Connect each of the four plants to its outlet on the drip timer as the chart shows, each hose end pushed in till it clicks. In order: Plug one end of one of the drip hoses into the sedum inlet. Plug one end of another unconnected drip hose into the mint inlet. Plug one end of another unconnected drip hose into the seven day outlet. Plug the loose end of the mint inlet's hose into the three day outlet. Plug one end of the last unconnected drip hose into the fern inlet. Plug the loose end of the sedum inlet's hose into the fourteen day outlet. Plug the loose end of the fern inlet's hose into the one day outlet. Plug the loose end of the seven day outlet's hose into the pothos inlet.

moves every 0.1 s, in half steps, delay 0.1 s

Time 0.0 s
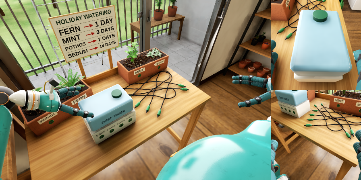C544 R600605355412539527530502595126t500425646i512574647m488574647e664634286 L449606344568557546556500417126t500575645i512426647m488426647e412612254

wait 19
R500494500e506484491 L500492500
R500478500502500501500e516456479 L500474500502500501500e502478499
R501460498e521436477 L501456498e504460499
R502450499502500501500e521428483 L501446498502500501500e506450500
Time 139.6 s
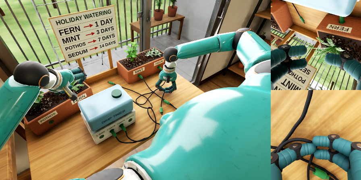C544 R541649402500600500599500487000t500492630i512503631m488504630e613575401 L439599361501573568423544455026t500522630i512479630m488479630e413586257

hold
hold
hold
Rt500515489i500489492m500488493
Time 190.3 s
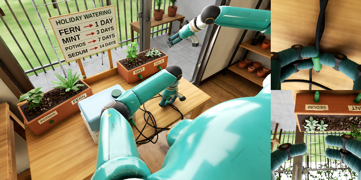C544 R549593438457574552423500436026t500478630i512521631m488521631e645557383 L541654382505599516424514436003t500513628i512496629m488490631e483599323

hold
hold
hold
hold
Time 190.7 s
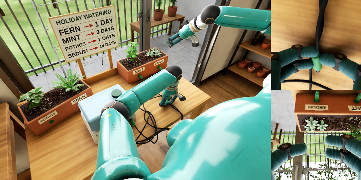C544 R549593438457574552423500436026t500478630i512521631m488521631e645557383 L541654382505599516424514436003t500513628i512496628m488490631e483599323

hold
hold
hold
hold
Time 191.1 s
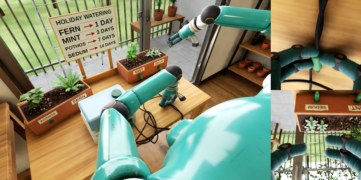C544 R549593438457574552423500436026t500478630i512521631m488521631e645557383 L541654382505599516424514436003t500513628i512496628m488490631e483599323

hold
hold
hold
hold
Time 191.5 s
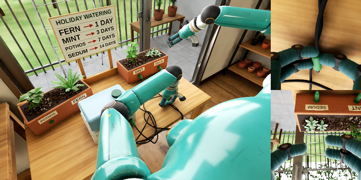C544 R549593438457574552423500436026t500478630i512521631m488521631e645557383 L541654382505599516424514436003t500513628i512496628m488490631e483599323

hold
hold
hold
hold
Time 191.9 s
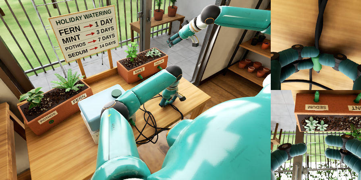C544 R549593438457574552423500436026t500478630i512521631m488521631e645557383 L541654382505599516424514436002t500513628i512496628m488490631e483599323

hold
hold
hold
hold
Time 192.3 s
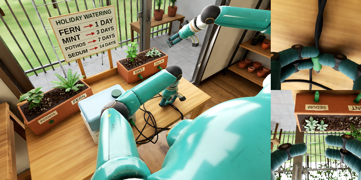C544 R549593438457574552423500436026t500478630i512521631m488521631e645557383 L541654382505599516424514436002t500512628i512496628m488490631e483599323

hold
L500490500
L500478500
L502462501
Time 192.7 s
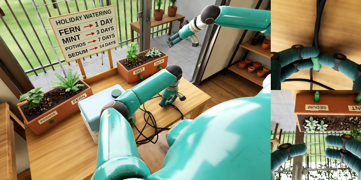C544 R549594438457574552423500436026t500478630i512521631m488521631e645557383 L541653382505599516424514436002t500512628i512497628m488490631e483599323

L502452501
L500450500t500486492i500509495m500517491
L500456500
L499474502
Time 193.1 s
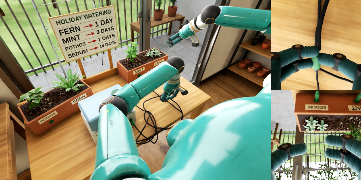C544 R549593438457574552423500436026t500478630i512521631m488521631e645557383 L542643382505599516424514436002t500512628i512496629m488490632e482595324

L500490500t500484490i500511493m500518489
hold
hold
hold
